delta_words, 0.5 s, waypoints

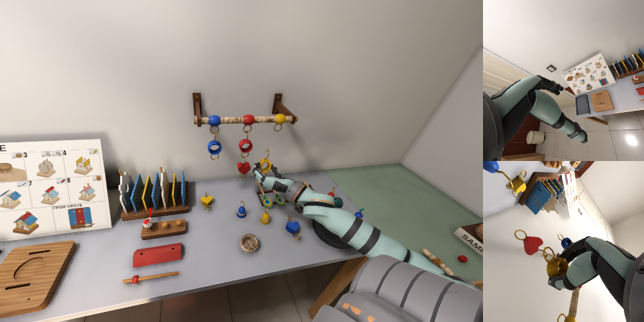R 104 374 494, -20 -6 98, -97 -11 -21, 36, tips 12 14 105, 18 63 105, 3 62 105. L -376 -35 35, 0 100 0, 66 0 -75, 81, tips 13 10 103, 18 -89 104, 3 -89 105. Base. Head -41 31. Camera 600, 4 58 81, 100 -7 0

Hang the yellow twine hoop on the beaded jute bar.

R right 45 up 51 away 50 tipaway 21 tipright 3 close 16t500505499i500497500m500497500 L away 1 E501500
